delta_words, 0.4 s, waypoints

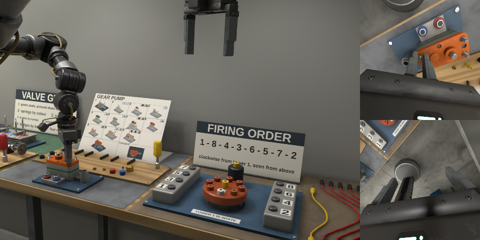R 58 -2 681, 0 100 0, 61 0 -79, 110. L -391 400 1089, -1 100 0, -49 0 87, 12. Camera 484, 1 22 98, 100 -3 0

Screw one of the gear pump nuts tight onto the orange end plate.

R right 1 tipaway 0 L right 2 away 1 cw 52 close 6
